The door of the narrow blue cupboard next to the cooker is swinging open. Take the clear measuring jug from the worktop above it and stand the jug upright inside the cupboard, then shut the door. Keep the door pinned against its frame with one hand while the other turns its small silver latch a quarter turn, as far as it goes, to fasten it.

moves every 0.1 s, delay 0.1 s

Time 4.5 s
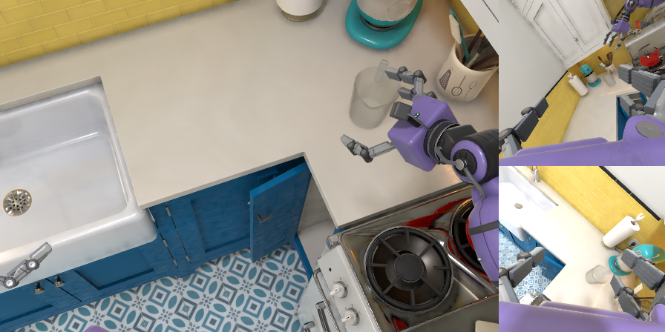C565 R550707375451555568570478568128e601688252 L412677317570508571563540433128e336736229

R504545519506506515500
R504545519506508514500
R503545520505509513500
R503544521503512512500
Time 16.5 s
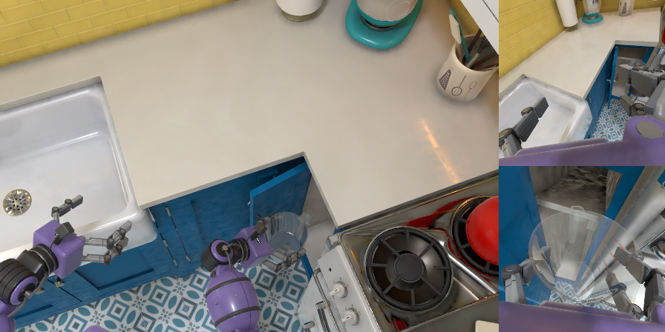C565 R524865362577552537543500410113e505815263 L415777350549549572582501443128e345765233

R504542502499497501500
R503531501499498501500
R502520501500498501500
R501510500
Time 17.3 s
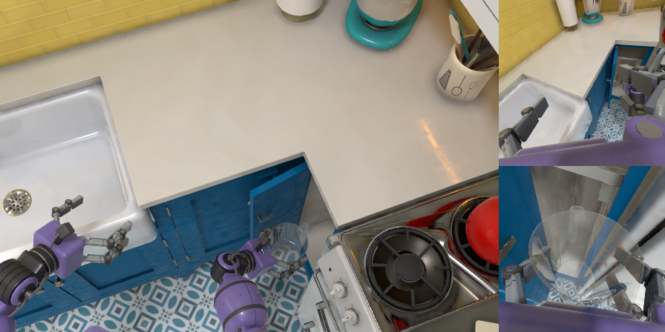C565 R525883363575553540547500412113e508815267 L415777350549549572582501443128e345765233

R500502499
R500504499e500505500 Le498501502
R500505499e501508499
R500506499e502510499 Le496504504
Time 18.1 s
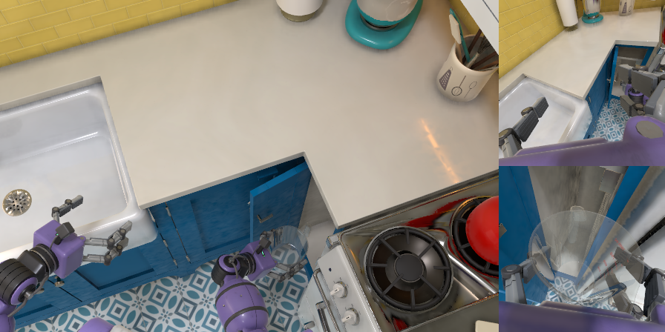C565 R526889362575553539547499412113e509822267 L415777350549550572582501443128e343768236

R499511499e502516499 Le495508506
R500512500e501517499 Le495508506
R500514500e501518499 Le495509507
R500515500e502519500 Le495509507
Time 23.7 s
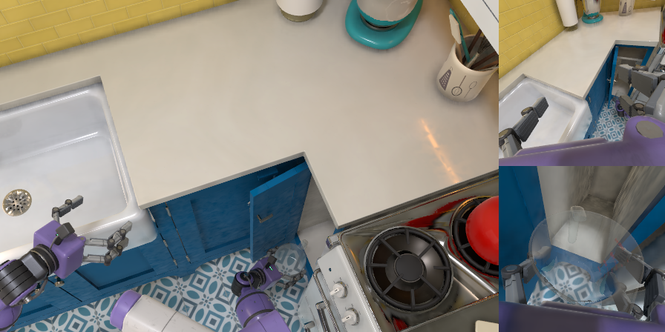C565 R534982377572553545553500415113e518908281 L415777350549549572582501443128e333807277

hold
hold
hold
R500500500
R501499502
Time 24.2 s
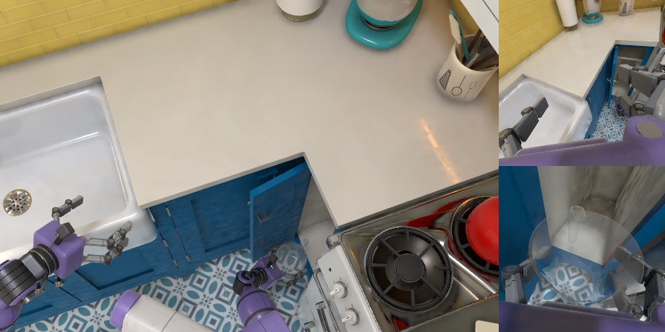C565 R535983378572553546554500416113e519908283 L415777350549549572582501443128e333807277

R506497505500501500500
R512495510e498500504
R518493515500502500500e496500506
R523491518500502500500e496500509
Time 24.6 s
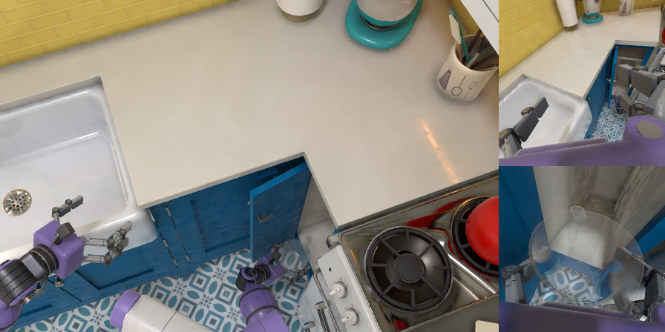C565 R539981381572553545552500415113e519908284 L415777350549549572582501443128e333807277

R529489520500502500500e496499510
R532488520500503500500e494498512
R534488520500503500500e492498515
R536490519500503500500e490498516
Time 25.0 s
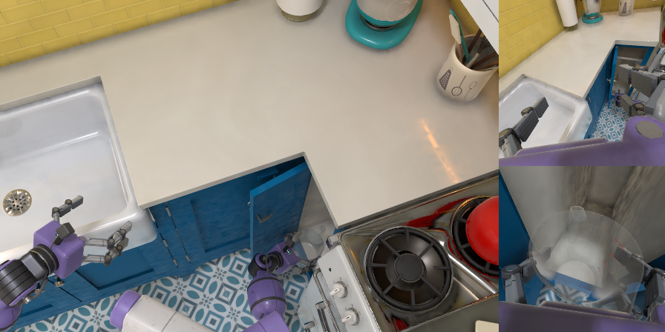C565 R552977390574553541549500413113e517907289 L415777350549549572582501443128e333807277

R536492516500503500500e488498517
R533495513e487497518
R530499510501502499500e486495520
R526503507501502499500e486494521
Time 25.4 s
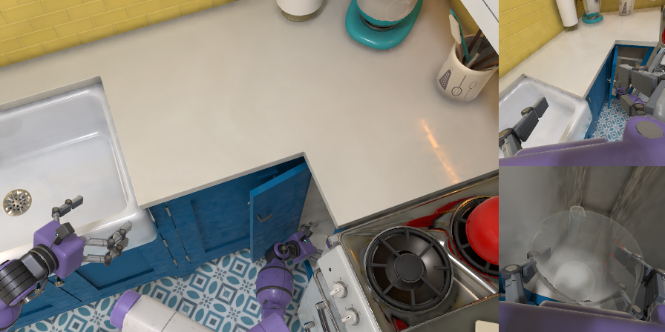C565 R567974397575553539546500411113e512906297 L415777350549549572582501443128e333807277

R521508504500502500500e486494522
R515513502e488493522
R507517501e491492522
R500519500500499500500e495492519
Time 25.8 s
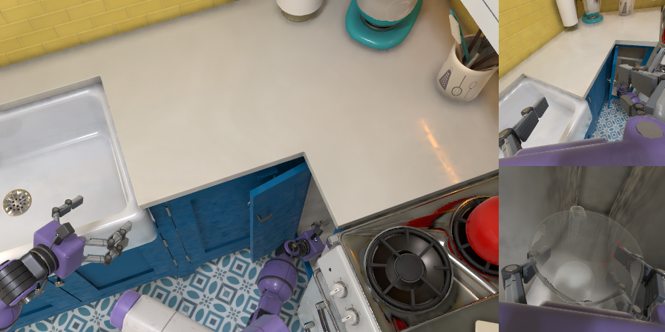C565 R576979399576553537544500410113e507903306 L415777350549549572582501443128e333807277

R494519500e498494516
R492516500e501495513
R492513501500499500500e502496511
R492510501e502496508
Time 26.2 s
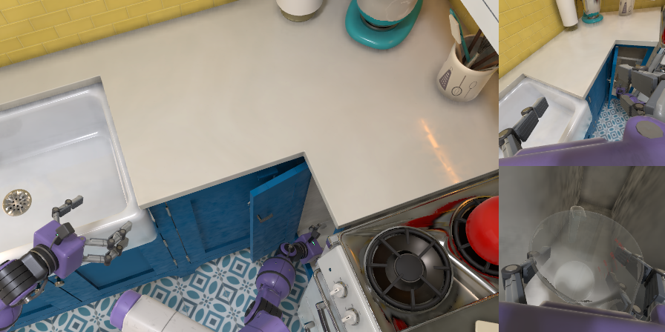C565 R574986399576552538545500411113e506900313 L415777350549549572582501443128e333807277

R494508500500499501500e501497505
R497503501
hold
hold
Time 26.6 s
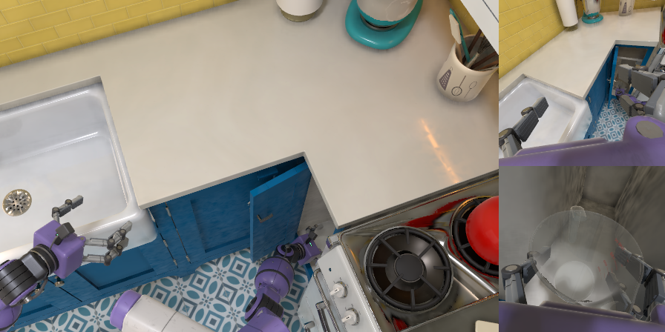C565 R572989400575553539546500411113e506899316 L415777350549549572582501443128e333807277

hold
R500502500
R500504500
R500505500
R500505500
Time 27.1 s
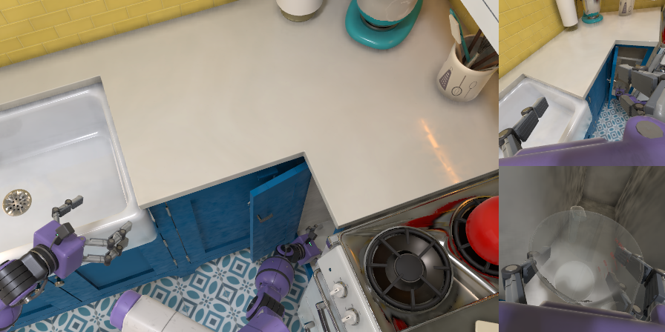C565 R572990400575553539546500411113e508899317 L415777350549549572582501443128e333807277

R500505500
R499506500
R499506500
R500500499
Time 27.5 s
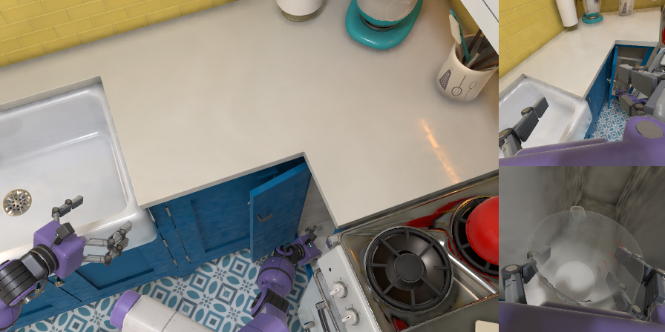C565 R572992400575553539546500411113e511897320 L415777350549549572582501443128e333807277

hold
hold
hold
hold
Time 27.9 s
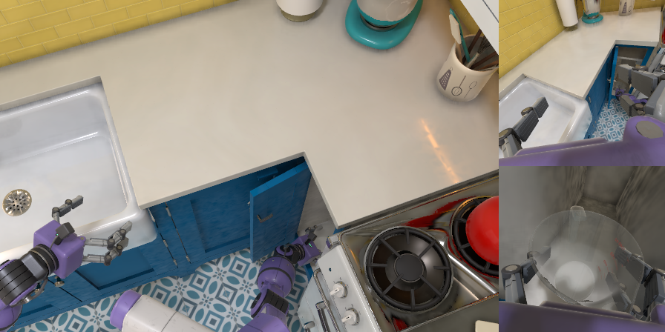C565 R572992399575553539546500411112e511898319 L415777350549549572582501443128e333807277

hold
R500500500500500500511
hold
hold
hold
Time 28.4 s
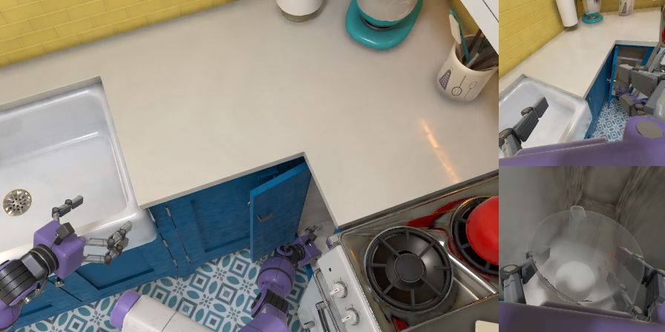C565 R572992399575553539546500411123e511898319 L415777350549549572582501443128e333807277

hold
hold
R498499499
R491497496
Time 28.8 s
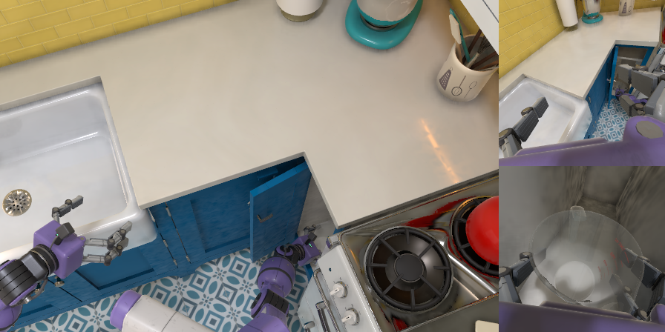C565 R571992399575553539546500411124e510898319 L415777350549549572582501443128e333807277

R483495492
R475492488499500500500
R471489486499500499476
R470488485
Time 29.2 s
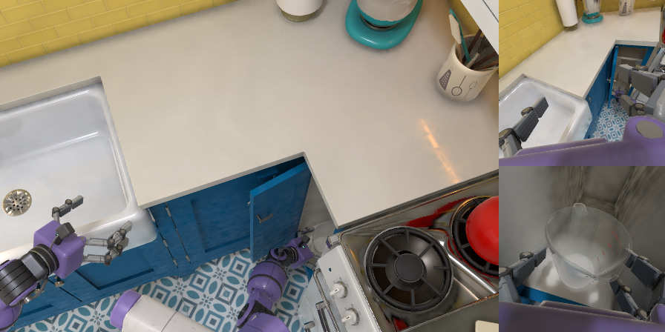C565 R562988395575554539546499411124e496901308 L415777350549550571582501443128e333807277

R473488486
R478490489500499499500e473499482
R485493493
R493496497
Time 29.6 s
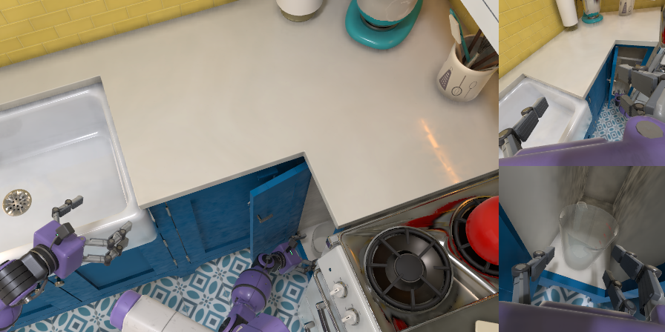C565 R552984390575553540547499412100e486901301 L415777350549549572582501443128e333807277

hold
R500500500
hold
hold
R500498500e504499497 L500501500
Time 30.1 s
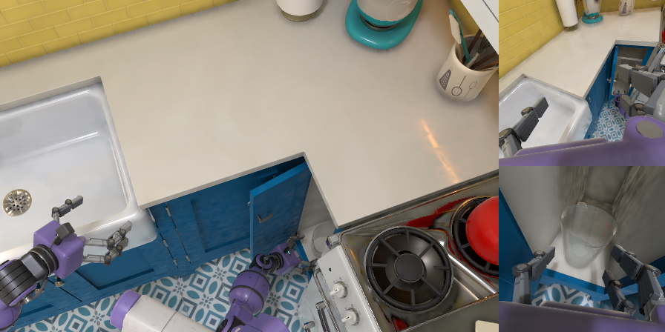C565 R552984389575553540547499412100e484901300 L415777350549549572582501443128e333807277

R500495500e509498494 Le499498496
R500491501e512494494 Le499497494
R500489500e513491495 L500501500e499496492
R500486501501500500500e513487496 Le499494490
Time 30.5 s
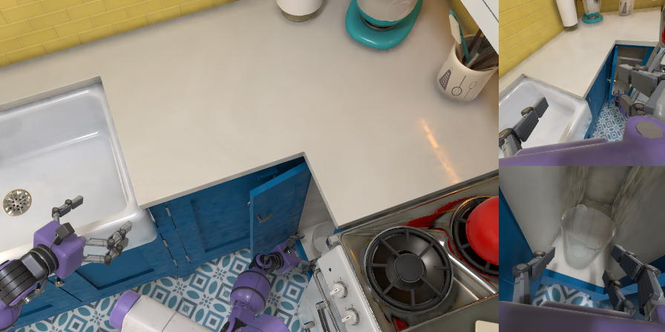C565 R551981390575553540547499412100e489899298 L415777350549549572582501443128e332806274

R500486500e513485496 Le499493488
R500483501e513482497 Le499492487
R501481500e513480498 Le499492487
R500481500e513479498 Le500492487
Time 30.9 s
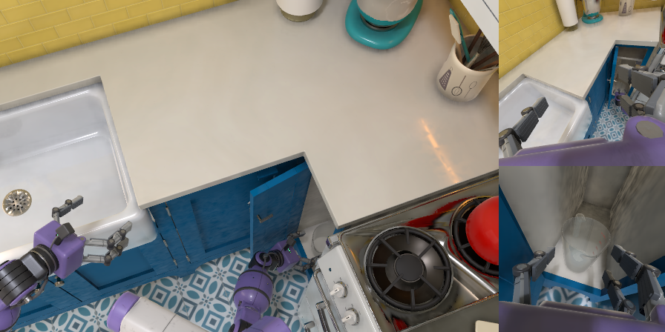C565 R551973390575552540547500412100e494891297 L415777350549549572582501443128e332802269

R500481500e512480498 Le500492488
R500479500e510480497 Le500492488
R500479500e510480497 Le500491489
R501480500e511480499 Le501491489
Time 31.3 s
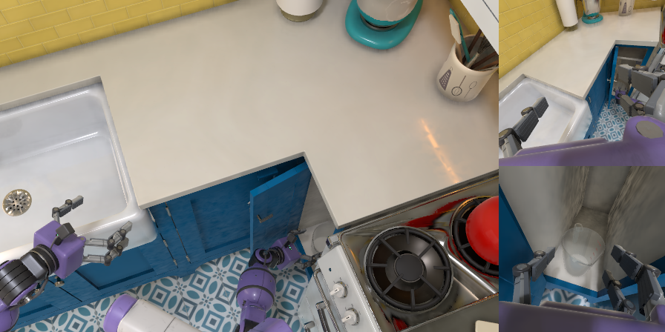C565 R551965390575553540547500412100e498885296 L415778350549549572582501443128e332800265

R501482500e511480500 L500500500e501491489
R500484500e510480501 Le501491490
R500484500e510480502 Le501492490
R501487499e510482501 L500500500e501493491
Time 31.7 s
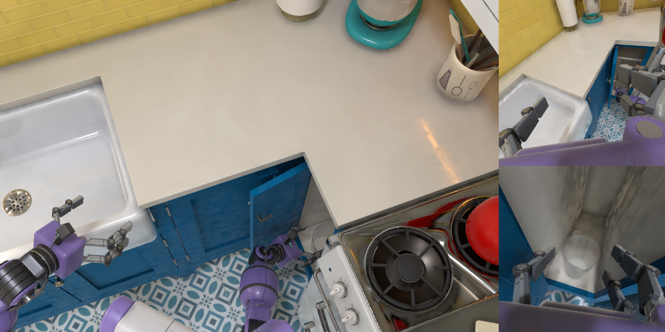C565 R551957390575552540547500412100e503876296 L415777350549549572582501443128e333796260

R501489500e509486501 Le501494494
R501492499e507491499 L500500500e501496496
R500494500e507494499 L500499500e500497497
R500497500e507498499
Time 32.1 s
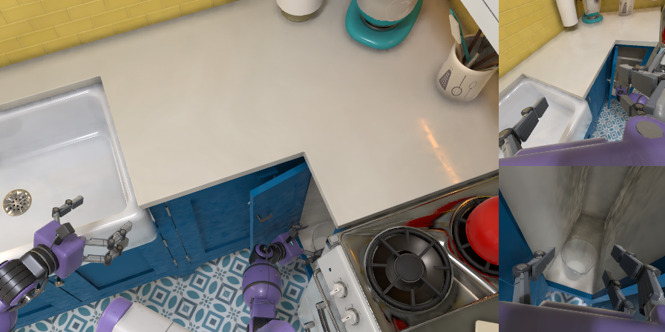C565 R552952389575553540547500412100e506870296 L415777350549549572582501443128e333793257

R500499500e505500499
Re501500499
hold
hold
